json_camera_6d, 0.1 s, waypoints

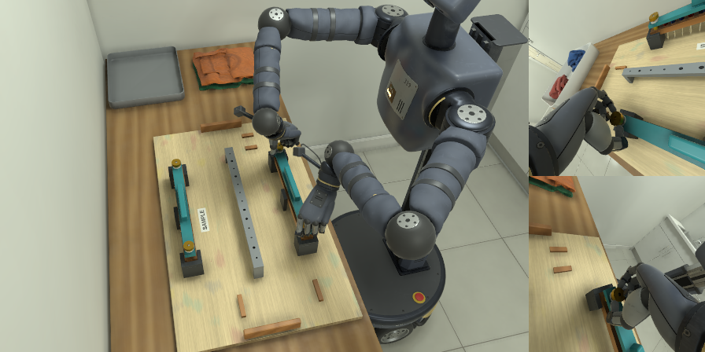R 48 -80 1466, -2 67 74, 56 -61 56, 14, tips 17 26 107, 17 67 108, 6 43 74, -10 40 66, -21 39 59. L 113 138 1273, -2 67 75, 52 -63 58, 16, tips 17 -24 106, 17 -67 107, 7 -44 74, -10 -40 66, -21 -39 60. Base. Camera 1143, 1 -67 -75
{"right": {"position": [0.048, -0.080, 1.466], "rotation": [-0.828, -0.424, 0.366, 0.560, -0.608, 0.563], "gripper": 0.014, "thumb": [0.017, 0.026, 0.107], "index": [0.017, 0.067, 0.108], "middle": [0.006, 0.043, 0.074], "ring": [-0.010, 0.040, 0.066], "little": [-0.021, 0.039, 0.059]}, "left": {"position": [0.113, 0.138, 1.273], "rotation": [-0.857, -0.395, 0.332, 0.515, -0.632, 0.579], "gripper": 0.016, "thumb": [0.017, -0.024, 0.106], "index": [0.017, -0.067, 0.107], "middle": [0.007, -0.044, 0.074], "ring": [-0.010, -0.040, 0.066], "little": [-0.021, -0.039, 0.060]}, "base": [0.000, 0.000, 0.000]}

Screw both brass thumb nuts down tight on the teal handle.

{"right": {"position": [0.048, -0.080, 1.466], "rotation": [-0.826, -0.427, 0.367, 0.563, -0.606, 0.561], "gripper": 0.010, "thumb": [0.017, 0.027, 0.107], "index": [0.018, 0.062, 0.108], "middle": [0.006, 0.043, 0.074], "ring": [-0.010, 0.040, 0.066], "little": [-0.021, 0.039, 0.059]}, "left": {"position": [0.113, 0.138, 1.274], "rotation": [-0.855, -0.394, 0.337, 0.518, -0.632, 0.576], "gripper": 0.015, "thumb": [0.017, -0.025, 0.106], "index": [0.018, -0.063, 0.107], "middle": [0.007, -0.044, 0.074], "ring": [-0.010, -0.040, 0.066], "little": [-0.021, -0.039, 0.060]}, "base": [0.000, 0.000, -0.001]}
